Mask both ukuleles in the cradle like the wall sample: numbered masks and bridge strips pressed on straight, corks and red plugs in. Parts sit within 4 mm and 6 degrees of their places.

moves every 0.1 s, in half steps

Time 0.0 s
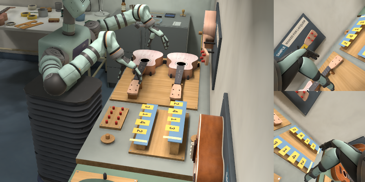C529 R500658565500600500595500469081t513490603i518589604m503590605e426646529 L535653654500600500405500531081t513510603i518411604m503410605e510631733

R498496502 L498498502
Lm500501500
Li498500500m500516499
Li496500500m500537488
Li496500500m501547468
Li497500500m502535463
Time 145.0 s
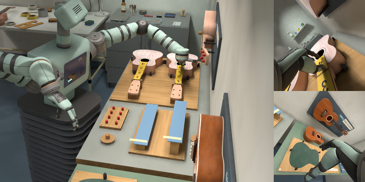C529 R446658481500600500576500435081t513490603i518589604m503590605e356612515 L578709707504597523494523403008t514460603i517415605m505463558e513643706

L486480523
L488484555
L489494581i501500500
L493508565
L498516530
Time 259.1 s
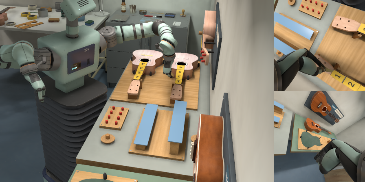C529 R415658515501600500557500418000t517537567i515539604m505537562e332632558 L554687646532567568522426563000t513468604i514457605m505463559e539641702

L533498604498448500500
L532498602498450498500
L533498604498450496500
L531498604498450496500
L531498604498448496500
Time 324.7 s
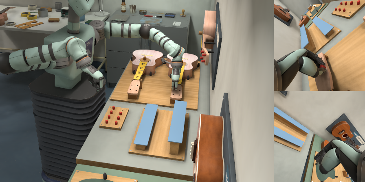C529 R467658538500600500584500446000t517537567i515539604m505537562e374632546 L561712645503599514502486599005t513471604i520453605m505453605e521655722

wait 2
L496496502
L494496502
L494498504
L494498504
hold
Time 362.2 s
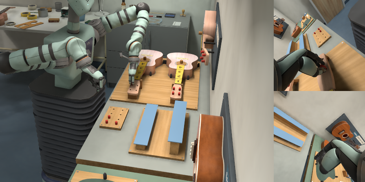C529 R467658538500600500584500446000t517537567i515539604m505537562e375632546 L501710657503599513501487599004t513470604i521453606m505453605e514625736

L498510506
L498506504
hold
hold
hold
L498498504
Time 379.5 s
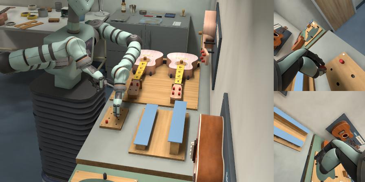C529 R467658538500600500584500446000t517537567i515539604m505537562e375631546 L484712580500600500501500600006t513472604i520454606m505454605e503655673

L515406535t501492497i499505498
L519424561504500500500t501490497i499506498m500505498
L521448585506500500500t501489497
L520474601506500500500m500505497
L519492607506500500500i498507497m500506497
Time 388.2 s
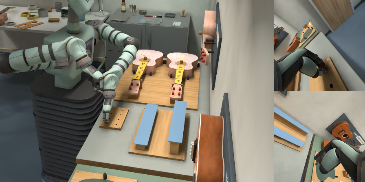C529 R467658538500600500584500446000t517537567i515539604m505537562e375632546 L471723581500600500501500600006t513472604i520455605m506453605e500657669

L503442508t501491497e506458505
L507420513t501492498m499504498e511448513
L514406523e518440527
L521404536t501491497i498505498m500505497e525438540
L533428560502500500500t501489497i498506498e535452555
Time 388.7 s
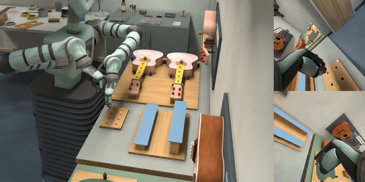C529 R467658538500600500584500446000t517537567i515539604m505537562e375631546 L474704585501600500501500600005t513472604i520455605m505453605e504642675

L543454581506500500500t501488496m500505497e540462571
L550476592506500500500e541474579
L552494598506500500500
L552502598508500499500
L550504598508502499500
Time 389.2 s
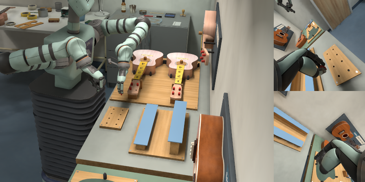C529 R467658539500600500584500446000t517537567i515539604m505537562e375632546 L488698609501600504501496600005t513471604i520455606m505453605e515636697

L550504598508500499500
L552504600508500499500
L552504598508500497500
L550506596508500497500
L543520585508500499500
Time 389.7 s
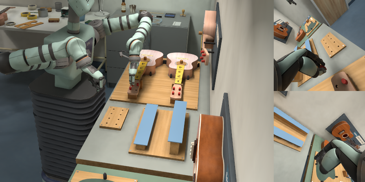C529 R467658539500600500584500446000t517537567i515539604m505537562e375632546 L503700637503599510501490599005t513471604i520455606m505453605e519636724

L532536568508500499500
L519536541
L508528519504500500500
L501516508
hold
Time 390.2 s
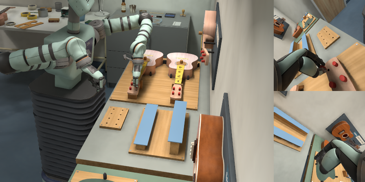C529 R467658538500600500584500446000t517537567i515539604m505537562e375632546 L507707645503599514501486599005t513471604i520455606m505453605e519640732

hold
hold
L497506506
L495514506
L496514504
L500510502
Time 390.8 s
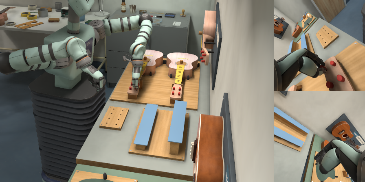C529 R467658539500600500584500446000t517537567i515539604m505537562e375632546 L506710645503599514501486599005t513471604i520455606m505453605e519642732

L502508502
L500508502
L498510504
L498510506
hold
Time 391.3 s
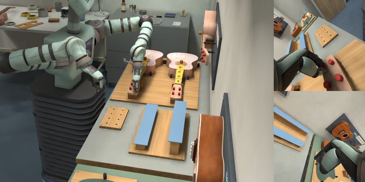C529 R467658538500600500584500446000t517537567i515539604m505537562e375632546 L507713646503599514501486599005t513471604i520455606m505453605e520644732

hold
L498498502
hold
hold
hold
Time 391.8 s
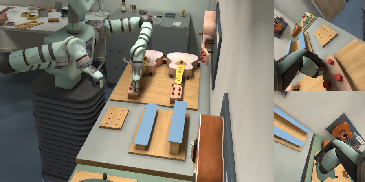C529 R467658538500600500584500446000t517537567i515539604m505537562e375632546 L507713646503599514501486599005t513471604i520455606m505453605e520644732

L498500502
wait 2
Lt501492498i499505498m500504499
Lt500497499i500502499m500501499
Lt500501500i500499500m500499500
Lt500501500i500498500
Lt500502500i500498500m500498500
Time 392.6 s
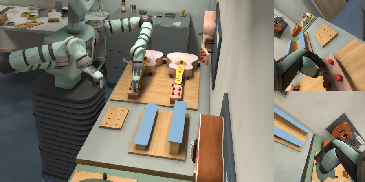C529 R467658538500600500584500446000t517537567i515539604m505537562e375632546 L507714646503599514501486599008t513473604i521454606m505451605e520644731

Lt500502500i500498500m500498500
Lt500506500i500493500m500493500
Lt500510500i500486500m500489500
Lt500507500i499488500
hold
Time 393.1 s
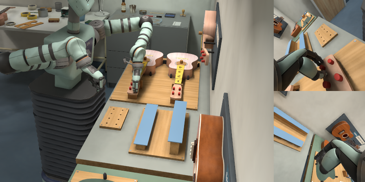C529 R467658539500600500584500446000t517537567i515539604m505537562e375632546 L507714646503599514501486599024t512480604i521444606m506443605e520644732

hold
hold
L498496502
L498484500
L498468498
L498442498
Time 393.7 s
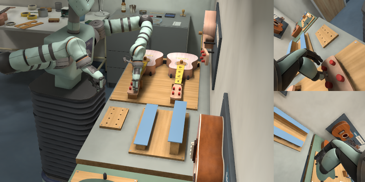C529 R467658539500600500584500446000t517537567i515539604m505537562e375632546 L507711645503599514501486599030t512482604i520439606m506439605e519642731

L492418499
L470410502
L444414507
L422424508e479434494
L411434511
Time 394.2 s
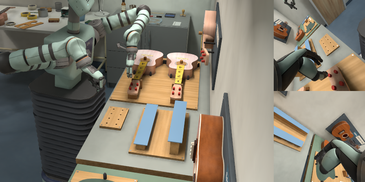C529 R467658539500600500584500446000t517537567i515539604m505537562e374632546 L498691645504599513501487599030t512482604i520439606m506439605e515626732

L413444511
L423452510
L444464507
L464476505
L482488505
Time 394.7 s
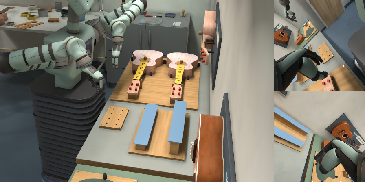C529 R467658538500600500584500446000t517537567i515539604m505537562e375632546 L478678647504599514501486599030t512482604i520439606m506439605e510614729

hold
L498498502
hold
hold
hold
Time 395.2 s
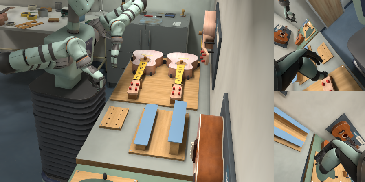C529 R467658539500600500584500446000t517537567i515539604m505537562e375632546 L478678647503599514501486599030t512482604i520439606m506439605e510614729

hold
hold
hold
hold
hold
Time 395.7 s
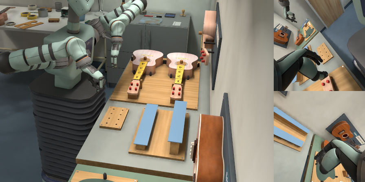C529 R467658538500600500584500446000t517537567i515539604m505537562e375632546 L478678647503599514501486599030t512482604i520439606m506439605e510614729

done
